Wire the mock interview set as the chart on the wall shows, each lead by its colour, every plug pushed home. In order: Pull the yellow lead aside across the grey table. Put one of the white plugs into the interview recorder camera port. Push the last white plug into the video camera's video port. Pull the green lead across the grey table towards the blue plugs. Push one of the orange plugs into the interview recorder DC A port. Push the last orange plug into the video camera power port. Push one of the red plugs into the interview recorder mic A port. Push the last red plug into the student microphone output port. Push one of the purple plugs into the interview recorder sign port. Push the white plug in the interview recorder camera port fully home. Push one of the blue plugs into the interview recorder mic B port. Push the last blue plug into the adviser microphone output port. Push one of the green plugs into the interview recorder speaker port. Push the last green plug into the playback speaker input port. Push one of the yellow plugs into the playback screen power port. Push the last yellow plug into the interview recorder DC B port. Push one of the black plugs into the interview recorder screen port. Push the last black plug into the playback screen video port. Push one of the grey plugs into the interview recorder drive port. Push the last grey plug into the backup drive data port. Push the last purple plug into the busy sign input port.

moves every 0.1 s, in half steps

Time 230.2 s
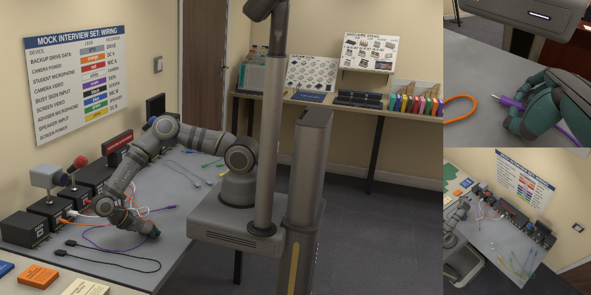C521 R448701557517584551595500468001t515528590i516547591m506537556e460614580

R499478508500498500500m500500498
R497458516500494500500
R493438539500482500500
R487430562498466499500m500501499
R481432586498452499500t502510495i502491494m500501499
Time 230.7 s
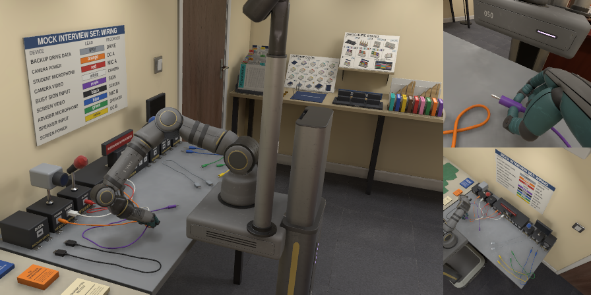C521 R447692563511584552598500478002t515528590i515547592m506537554e462606583

R475440603498442499500t502512494i503489493
R474454616500436500500t502514493i503488492
R473468624500434500500t502516492i503486491
R471480632500434500500t502517491i503485490
R468488639500434500500t502518490i503484489
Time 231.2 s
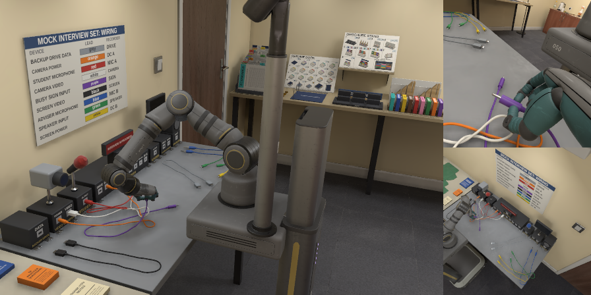C521 R440682589486585550597500526001t515529590i516547591m506538553e471593590

R466492643500436500500
R465498645500438500500i503484489e550470545
R465502645500438500500e550476545
R465506646500436500500e550482545
R466512643501434498500
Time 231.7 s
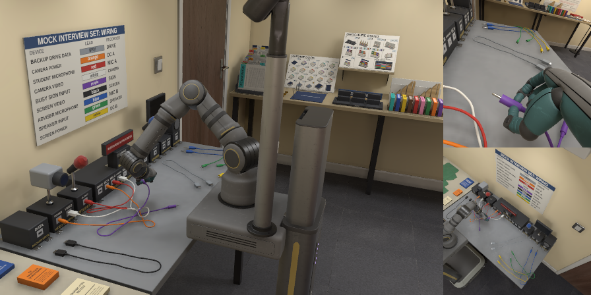C521 R431682621465586537573500568001t514529590i516547591m506538553e482587600

R468520639498436499500
R470530625498440499500
R470538611500448500500
R465540587500462500500
R461536568500478500500
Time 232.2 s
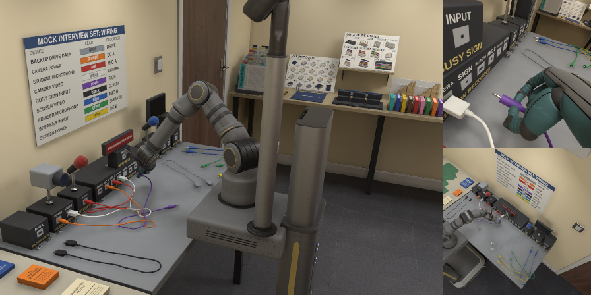C521 R424688647454587519538500592001t514529590i516547591m506538553e488590609

R462528546499490502500
R464520530
R477510516
R489504506t503515491i503485490
Rt502511494i502489493m500501499
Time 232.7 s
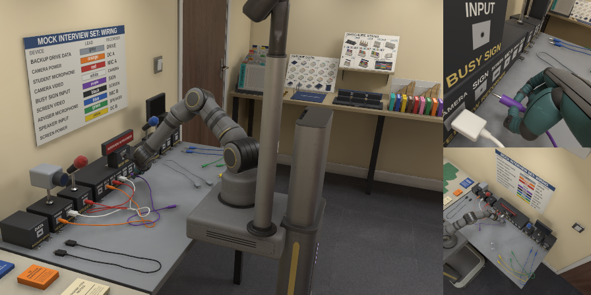C521 R417692654453586517534500594001t514529590i516547591m506538553e485596611

Rt502507497i501492496
Rm500500499
Rt501508496
hold
R499500502
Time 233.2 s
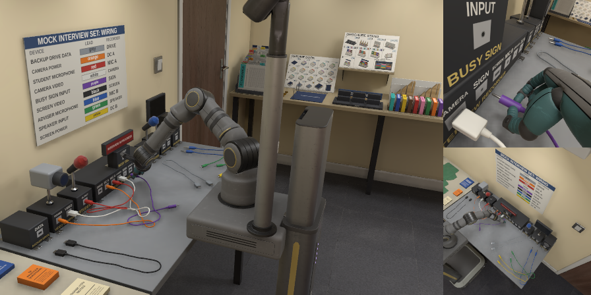C521 R417693654452586517534500594002t515528590i515547592m506538552e485596611

R494500504499498497500
R488500508497498492500
R484500510496498489500
R484502510498498490500
R488502508498498495500
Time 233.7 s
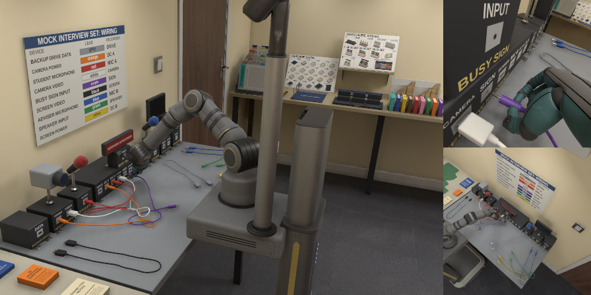C521 R415693655457589515533500594002t515528590i515547592m506538552e484598612

R489500506
R491498505
R491498505
hold
Rt502510495i502491494m500500501
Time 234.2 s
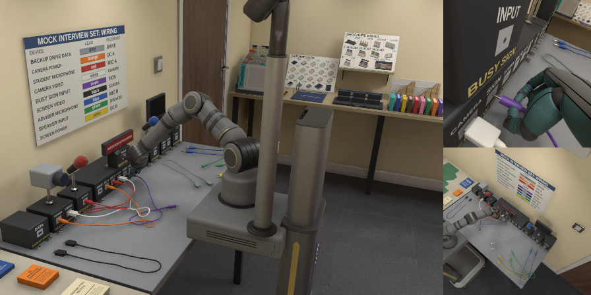C521 R413693656457589514533500595002t515528590i515547592m506538552e483599612

Rt502509496i502491495
hold
Rt502511495i502490494
Rt502513493i501488492
R497500501t502511494i502489493m500500499
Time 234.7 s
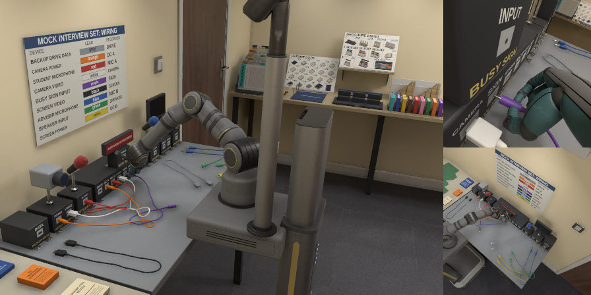C521 R413693656457589514533500595002t515528590i516547591m506538553e483599612

R493500501t502509496i502492495
R487500501t502511495i502490494
Rt502513494i502489493
R489498500t503514493i502487491
R491498500t503516491i502485489m500500501
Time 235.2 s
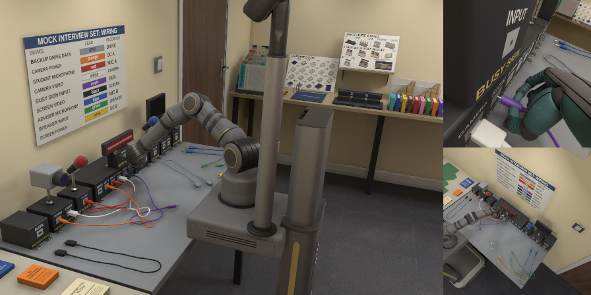C521 R412693656458589514533500594001t514528590i516547592m506538552e482600612

R488498501t503517490i503484488
R488500501i504484489
R486500502
R484500502
R481500503
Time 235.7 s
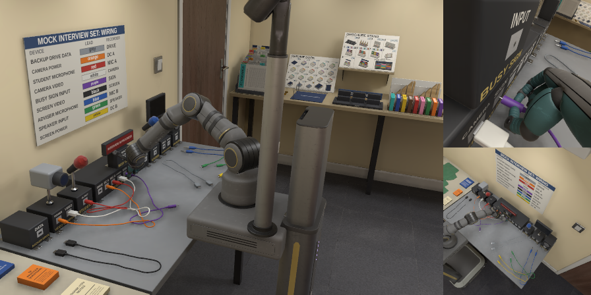C521 R411693657458589514533500594001t513529590i516547591m506538553e482601612

R479500502
R479500502
R477500503
R477500503
hold
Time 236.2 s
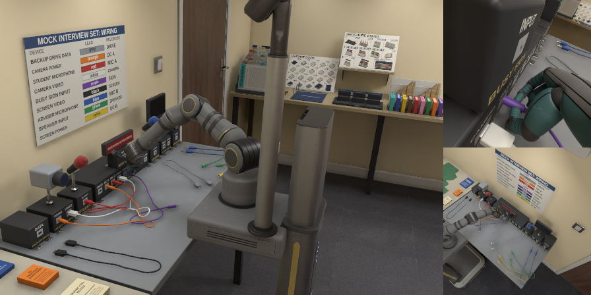C521 R409693657458589515533500594001t512529589i515547591m506538553e481602611

hold
hold
R490500498
R495500496
R502500495
R505500494
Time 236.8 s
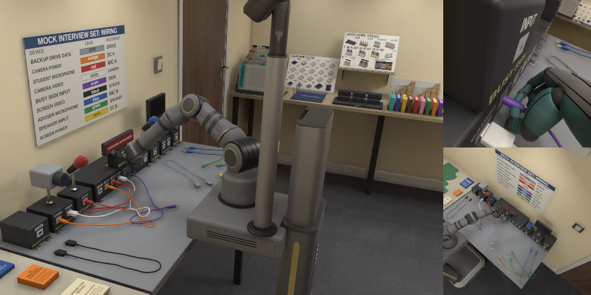C521 R409693657457589515533500594001t514529589i515547592m506538553e481602611

R504500495
hold
hold
Rt501513493i503487492
Rt500505498i501495498
Rt500499500i500501500
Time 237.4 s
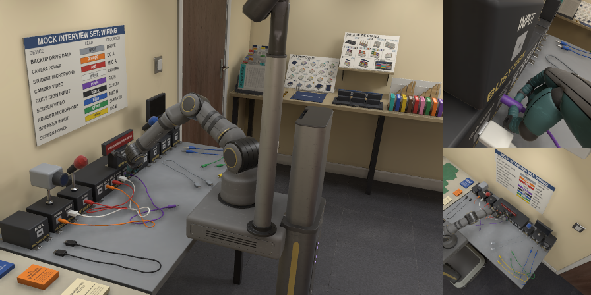C521 R410693656457589514533500595001t515529590i515547592m506538553e482601611

hold
Rt500498500i500501500
hold
Ri500500499
R502500501
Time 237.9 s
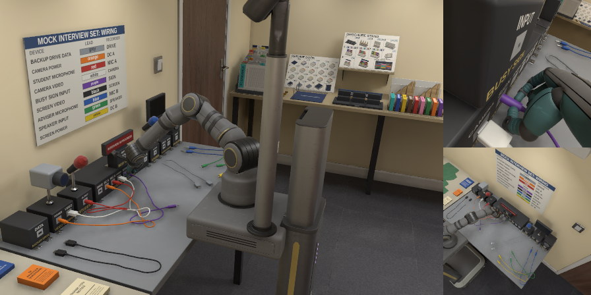C521 R410693656457589514533500595004t515527590i515550592m506538553e482601611

R503500499t500498500
R507498499
R512496497
R518494495
R521490492
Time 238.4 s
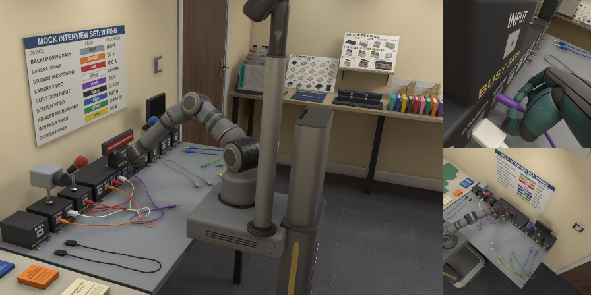C521 R411693656457589514533500595006t515526590i515550592m506538553e483599611

R519476493t500501500
R516460494t500502500i500501500m500499504
R510442492m500500505
R507434484502500501500m500500505
R506446463502502505500i500501500m500500505
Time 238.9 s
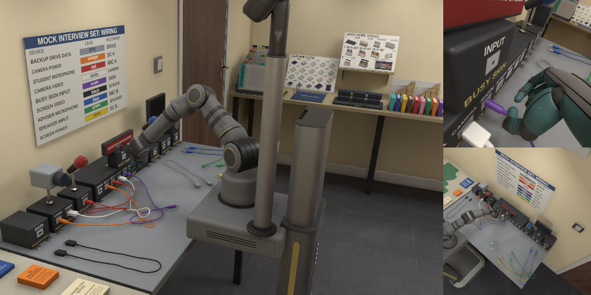C521 R415683653457589515533500595004t515527590i515550591m506537557e487591609

R504470447503502508500t500501501m500499504
R501504445503502508500m500499503
R497528457502502505500m500500502
R495542476
R493540490499500502500
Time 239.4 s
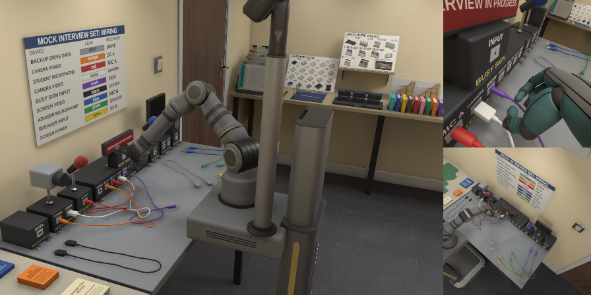C521 R415683644453587517534500594003t515528591i515551591m506537562e485589605

R494526499
hold
hold
hold
R483504503502502501500t499497500i499503500
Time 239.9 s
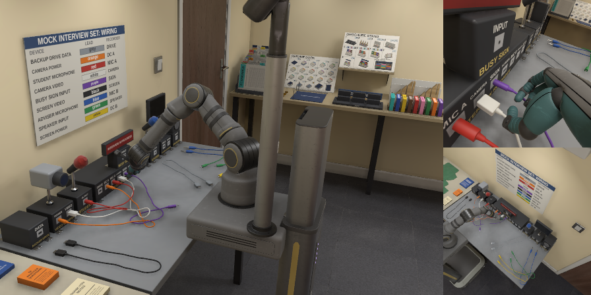C521 R414687643452586517534500594004t515528591i515551591m506537562e484591606

R468510508502504501500t499491500i499508500
R460520511502506501500
R467526509500506500500
R478528505500506500500
R488524501
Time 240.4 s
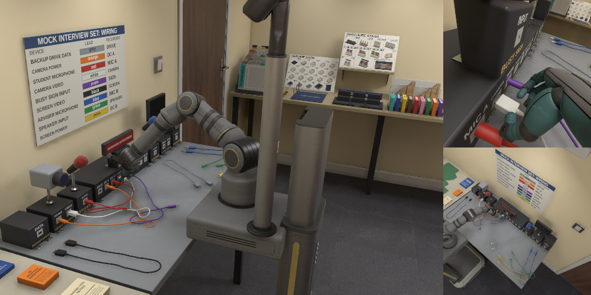C521 R408691645453586519538500593016t514519591i514559592m506537562e479598607

R496516500502502501500
R496516500502502501500
hold
hold
hold
R498506499t500505500i500495500
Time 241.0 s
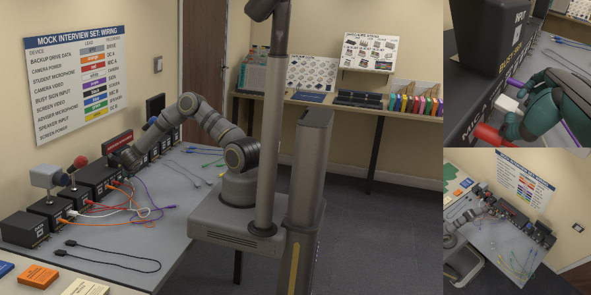C521 R408692645452585519538501592016t515519591i514559592m506537562e478599607

R503498499502500496500
R508496497501496494500t500505500i501495500
R511498496501492494500
R512504492500492496500t499499499i500499499
R510508492t500504497i501493497m500500499
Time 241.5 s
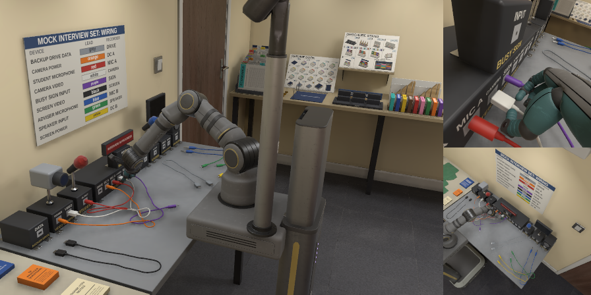C521 R410692644454587517534500594009t514524590i515553591m506537562e480597607

R507512494t500504498i501494498m500500497
R501510498i501495498
Rt500504499i500497499m500500497
R497502501t500499502i499505502m500500502
Rt500498502m500499503
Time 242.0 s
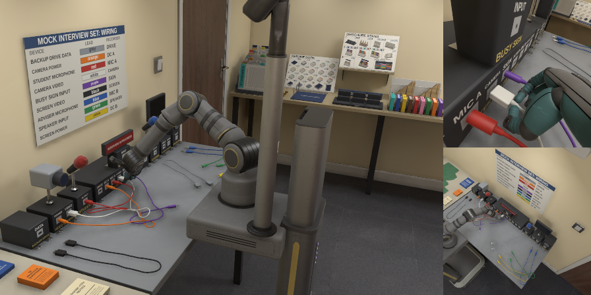C521 R410693643454587517534500594001t515529589i516548589m506537559e479598607

hold
Rm500500502
Rt500504500i500498500
Rt500506500i500496500
Ri500496500
Ri501496500
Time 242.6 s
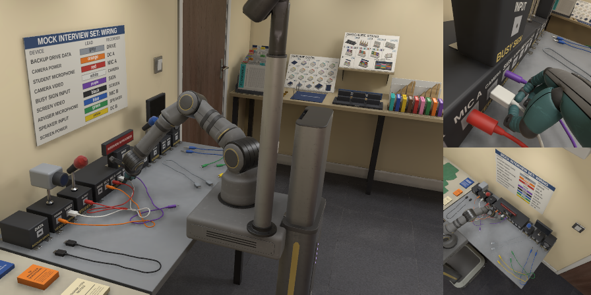C521 R410693643454587517534500594000t515531591i515550591m506536563e479598607

Rt500497500i501495500
Rt500497500i500499500
Rt501504497i501496497m500500499
Rt501511494i501492494m500500497
Rt501508496i501494496
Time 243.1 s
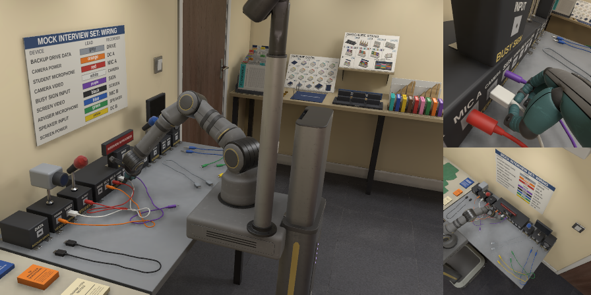C521 R410694643454587517534500594000t515532589i516546590m506537562e479598607

Rt501507497i501494497m500500497
Rm500500497
hold
R499500502m500500497
R498500504
R498498505
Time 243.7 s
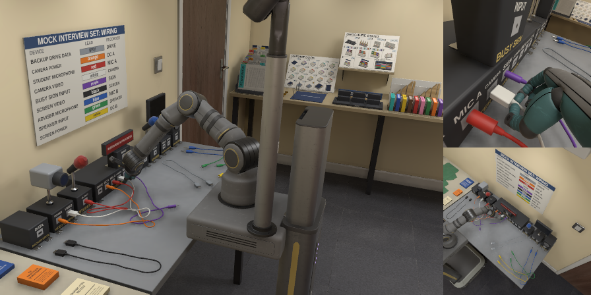C521 R410694644454587517534500594000t515532589i516547590m506537557e479598607

R497498507t501508497i502493497m500500498
R496496509t501509495i502491495m500500498
R492498507t502511494i502489494m500500498
R487498505t502512493i501487493m500501498
R485500504t503514492i502486491
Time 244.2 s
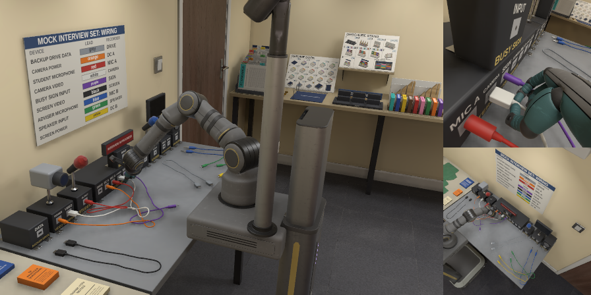C521 R410693645454587517534500594000t514533589i516546591m506537554e479598607

R485498504t503516490i503485490
R485498504
R484498506
hold
hold
R488498501
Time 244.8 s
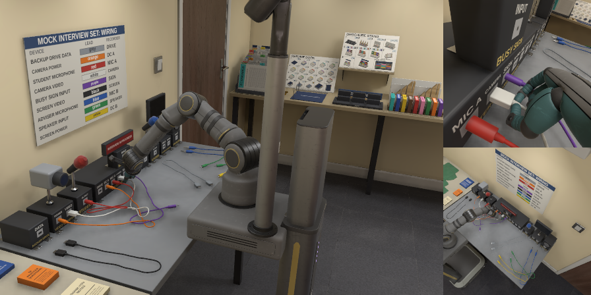C521 R409693645454587517535500594000t513533589i516546590m506538553e479599607

R494498499
R499498497
R503500497
R503500497
hold
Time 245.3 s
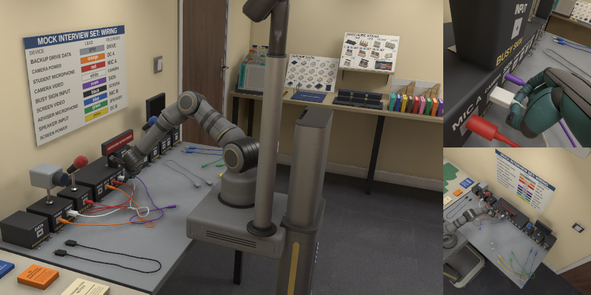C521 R410693645454587517534500594000t514534589i516546590m506538553e479598607

Rt502512493i502488493
Rt502509495i502491495m500500499
Rt502508496i502491496
Rt501506497i501493497
Ri500492496
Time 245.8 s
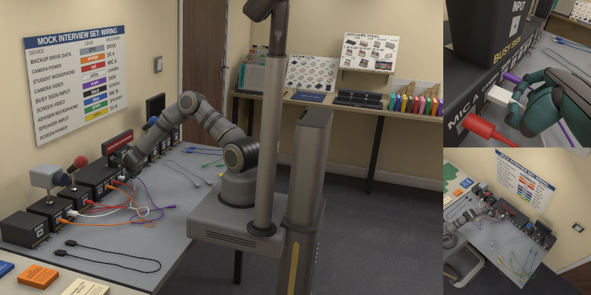C521 R411693645454587517535500594000t516533590i520546592m506538552e479598607

Rt500509495i498491494
Rt501508496i500491495
Rt501507497i501492496
R505498498
R508498497m500500501
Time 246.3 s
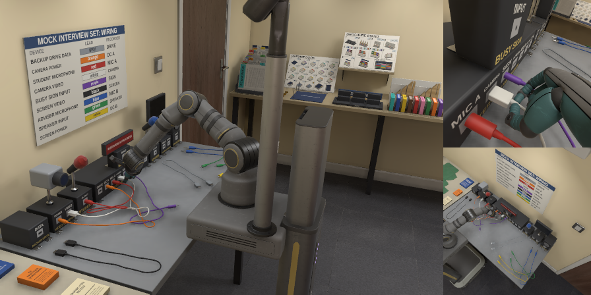C521 R410693644454587517534500594000t515533590i515547592m506538552e479598607

R508500497
R507500499t501510495i502490494
Rt501512493i502488493
Rt502513492i503487491
Rt501515491i502485490
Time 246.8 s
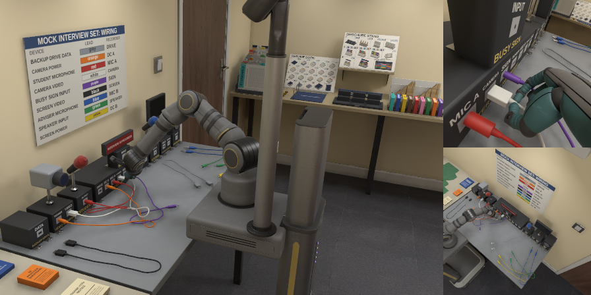C521 R410693644454587517534500594000t516533590i516546592m506538553e479597607

Rt502516489i503484488
Rt502517489i504483488
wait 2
R504498500t501515490i503486490
R502498501t500506496i501495495m500499504
Rt499495500i499506499m499499507
Rt499490500i499509500m499501507
Rt499489501i499509501m500500505
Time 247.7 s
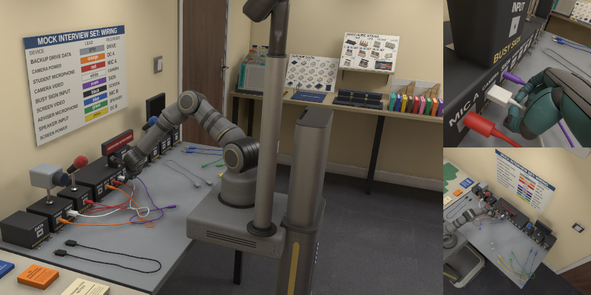C521 R410693644454587517534500594002t515529590i515550591m505537559e479597607

Rt499493501i499506501m500499503
R500496500t500498500i500502500m500499502
R502492501
R502488501
R504482500
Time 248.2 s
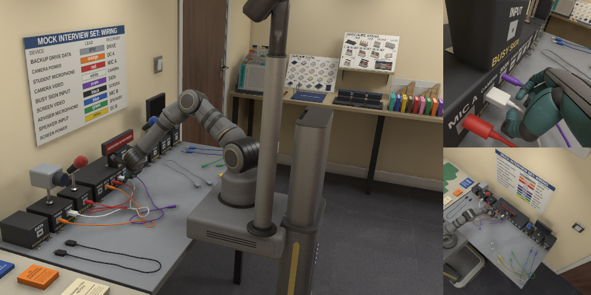C521 R411692644454587517534500594010t514523590i515556592m505536562e480596607

R507470499
R513458495
R526448492
R539444487
R562448480
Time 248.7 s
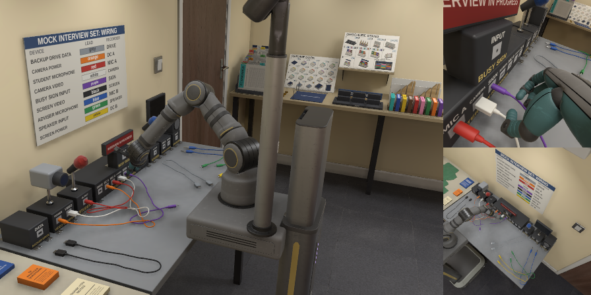C521 R415683643454587517534500594010t514523590i515556592m505536562e485588604

R580454473
R589460468
R586464469
R578470474e553452465
R568474476
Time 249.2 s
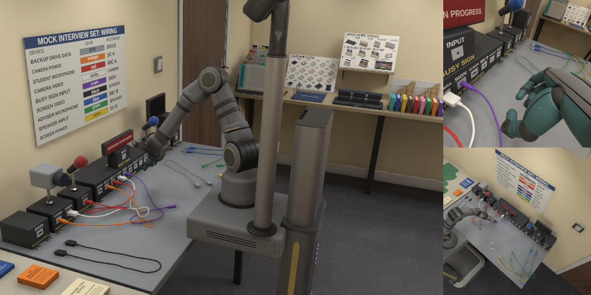C521 R435673635453587517534500594010t514523590i515556592m505536562e497574596

R557480480
R546484486
R528492491
hold
hold
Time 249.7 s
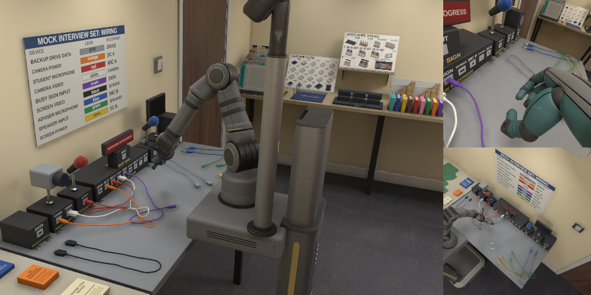C521 R443670633454587517534500594010t514523590i515556592m505536562e504569590

hold
B500499500
B502493500
B504480500
B507465501
B510453501
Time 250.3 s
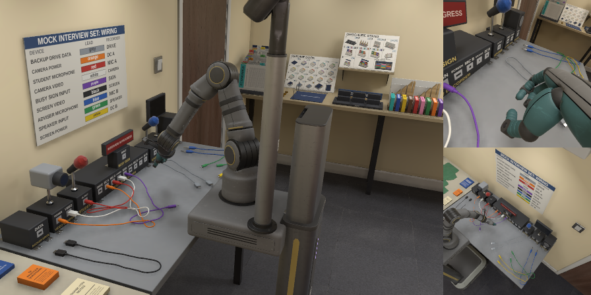C521 R443670640454587517534500594010t514523590i515556592m505536562e505569598

B512445500
B513440500
B513438501
B513441501
B511449501
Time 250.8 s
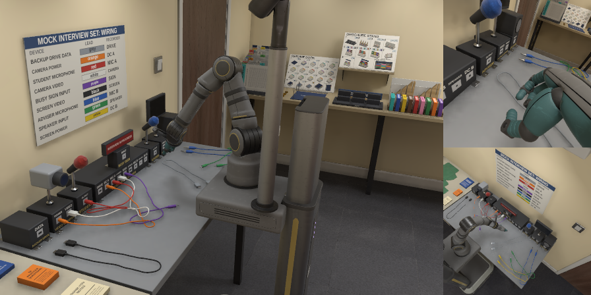C521 R448670671454587517534500594010t514523590i515556592m505536562e509569628

B509460500
B506473500
B503487500
hold
hold
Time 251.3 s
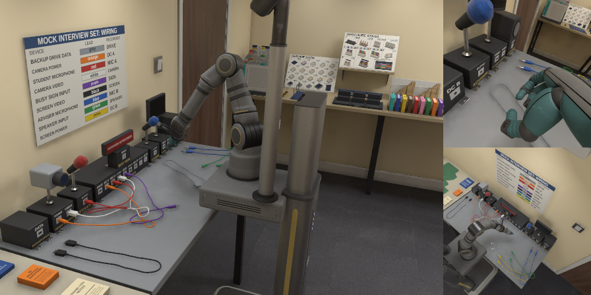C521 R449670683454587517534500594010t514523590i515556592m505536562e511569641

hold
hold
R510502522500498500500t500497500i500502500
R520504544499494502500i499503500
R534506575501490503500
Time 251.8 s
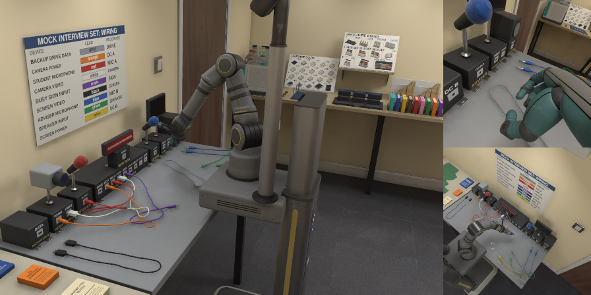C521 R450671684454587516533500594012t514522590i515557592m505536562e511569641

R543506594501488503500
R552506613501486503500
R558504625500486504500
R563502634500486504500
R564502636500486504500e553528563
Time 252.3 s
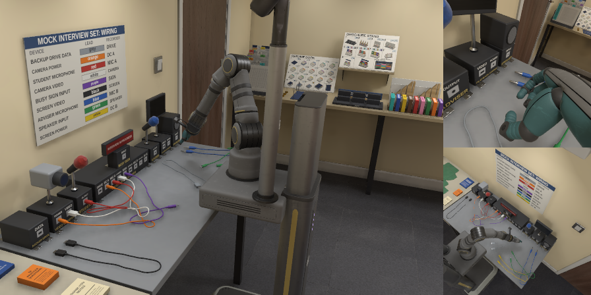C521 R462672711450586511522500597014t514521590i514559592m505536562e518571649

R563506634501486503500
R562514631503486503500
R556526620503488503500
R547538605502490505500
R536550580501492503500
